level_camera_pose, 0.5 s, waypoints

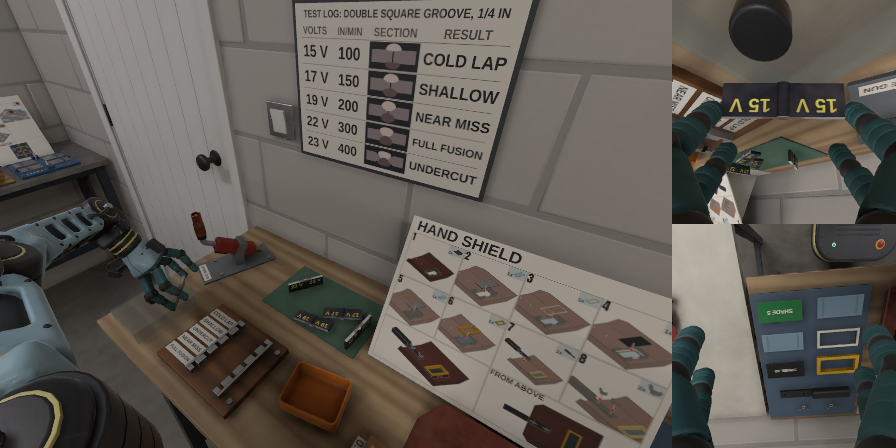R 440 294 -166, 0 100 0, -77 0 64, 112, tips 19 -66 131, 19 66 131, -19 66 131, -19 -66 131. L -353 518 542, 55 83 6, -12 1 99, 86, tips 19 51 131, 19 -52 131, -19 -46 132, -19 45 131. Base. Head 40 33. Camera 1410, 0 55 84, 100 0 0
R610574209500600500423500564112t500500500i500500500m500500500r500500500 L412630386555583506488501599086t500500500i500500500m500500500r500500500 B500500500 E500500

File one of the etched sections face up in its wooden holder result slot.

L411630386559580508487499599070t500495501i500509501m500503500r500498500
